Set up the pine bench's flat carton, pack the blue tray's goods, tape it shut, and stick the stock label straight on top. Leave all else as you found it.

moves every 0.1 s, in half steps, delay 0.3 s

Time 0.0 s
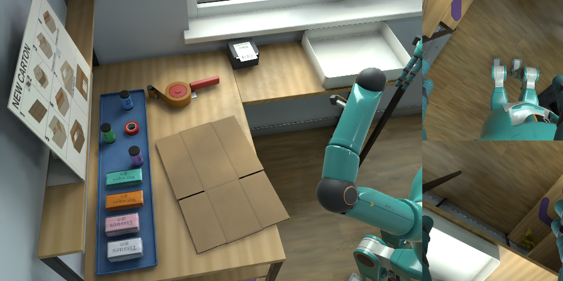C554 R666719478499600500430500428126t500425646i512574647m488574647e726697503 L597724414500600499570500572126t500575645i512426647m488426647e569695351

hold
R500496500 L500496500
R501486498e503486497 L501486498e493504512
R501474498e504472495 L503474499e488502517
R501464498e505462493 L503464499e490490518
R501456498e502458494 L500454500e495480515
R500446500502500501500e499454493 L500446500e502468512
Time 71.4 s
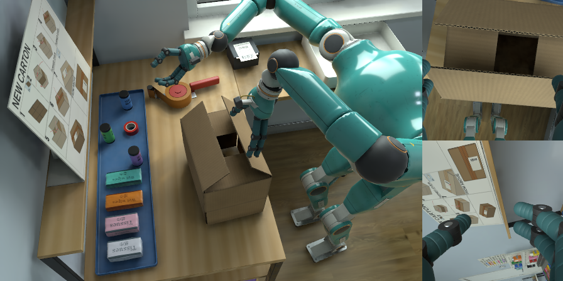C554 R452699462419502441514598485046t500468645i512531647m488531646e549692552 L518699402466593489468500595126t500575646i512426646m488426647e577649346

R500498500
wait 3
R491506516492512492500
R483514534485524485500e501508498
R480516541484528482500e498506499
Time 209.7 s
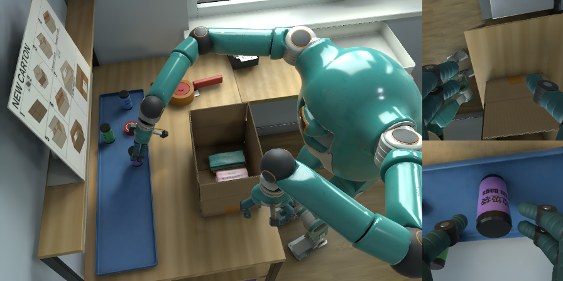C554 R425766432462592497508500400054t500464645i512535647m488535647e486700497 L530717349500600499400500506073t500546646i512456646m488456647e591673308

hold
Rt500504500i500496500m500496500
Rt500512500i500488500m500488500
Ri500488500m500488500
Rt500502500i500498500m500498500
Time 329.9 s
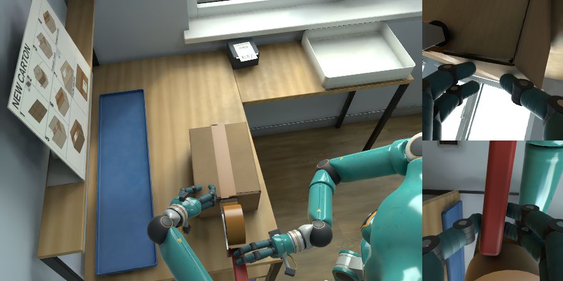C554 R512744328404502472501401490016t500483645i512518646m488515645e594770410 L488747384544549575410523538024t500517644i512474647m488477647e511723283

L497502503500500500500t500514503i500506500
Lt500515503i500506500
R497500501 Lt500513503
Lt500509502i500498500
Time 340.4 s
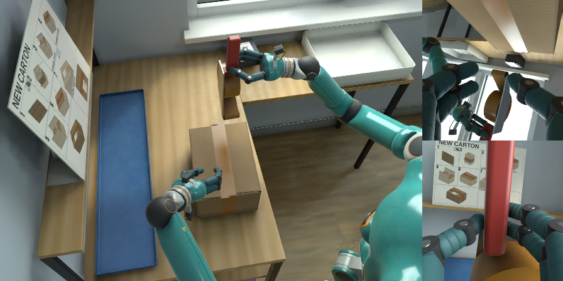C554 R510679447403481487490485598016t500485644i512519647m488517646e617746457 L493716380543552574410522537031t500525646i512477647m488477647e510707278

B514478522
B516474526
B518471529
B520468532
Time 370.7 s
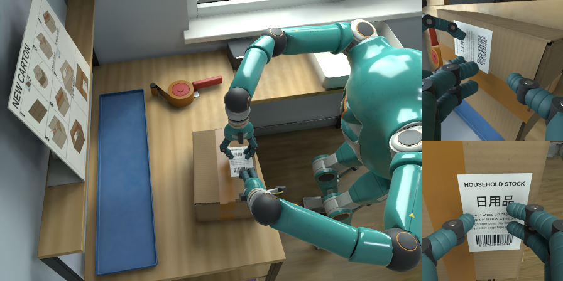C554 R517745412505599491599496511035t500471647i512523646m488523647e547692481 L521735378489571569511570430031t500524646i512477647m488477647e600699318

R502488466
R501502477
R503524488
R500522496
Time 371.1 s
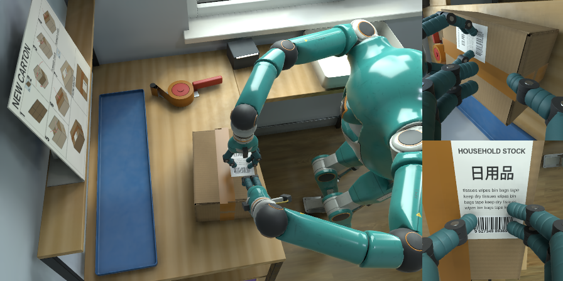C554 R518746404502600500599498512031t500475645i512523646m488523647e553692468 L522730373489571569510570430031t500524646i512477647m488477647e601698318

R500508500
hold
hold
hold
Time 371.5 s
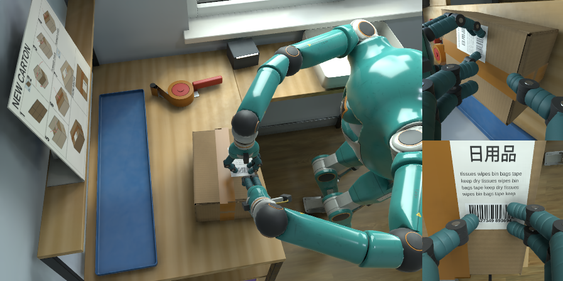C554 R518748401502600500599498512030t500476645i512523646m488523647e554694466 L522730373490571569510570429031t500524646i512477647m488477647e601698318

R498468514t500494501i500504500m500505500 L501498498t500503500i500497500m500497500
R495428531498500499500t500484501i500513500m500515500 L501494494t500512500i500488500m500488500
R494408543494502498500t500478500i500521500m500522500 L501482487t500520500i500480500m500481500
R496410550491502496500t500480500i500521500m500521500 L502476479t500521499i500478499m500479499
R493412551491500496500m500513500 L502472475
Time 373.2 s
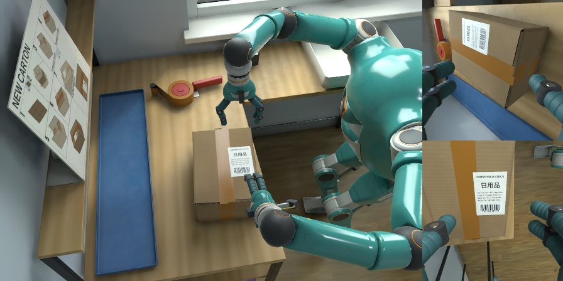C554 R516710422507599488599495511080t500451646i512548647m488547647e550676489 L523720364490571569510570429080t500549645i512452647m488452647e602695318

hold
hold
hold
hold
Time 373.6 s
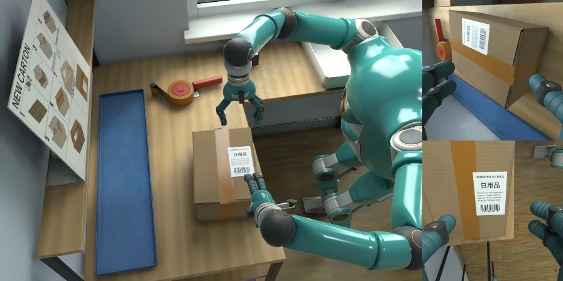C554 R516710422507599488599495511080t500451646i512548647m488547647e550676489 L523720364490571569510570429080t500549645i512452647m488452647e602695318

done
